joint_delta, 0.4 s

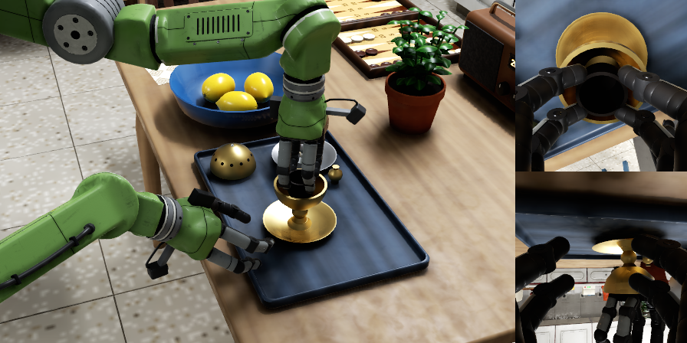R joints -39 -25 -8 123 143 47 109, 406 -20 61, 76 27 -59, -34 94 0, 49, tips 19 -33 146, 18 33 146, -18 32 147, -18 -33 147. L joints -18 -9 73 34 139 121 -139, 507 63 104, 0 0 -100, -43 -90 0, 24, tips 19 20 146, 18 -19 146, -18 -19 146, -18 20 146. Torso joints 734. Camera 267 -811 754, 16 80 -58, 98 -20 -1

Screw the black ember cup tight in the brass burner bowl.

R501498499501499495503499t500500500i500500501m500500500r500500500 L500500500500500500500499t500501500i500500500m500500500r500501501
